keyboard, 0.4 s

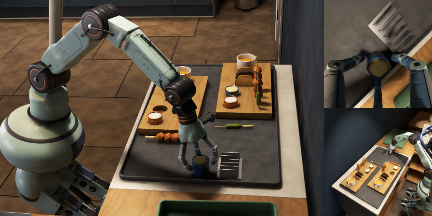R 55 985 1364, 20 97 -10, 9 -12 -99, 70, tips 0 -43 147, 37 22 147, -37 21 146. Base. Camera 1837, -4 50 87, 100 7 0

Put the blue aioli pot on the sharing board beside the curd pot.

> x10 thumb 0 5 0 index -5 -3 0 middle 4 -2 0
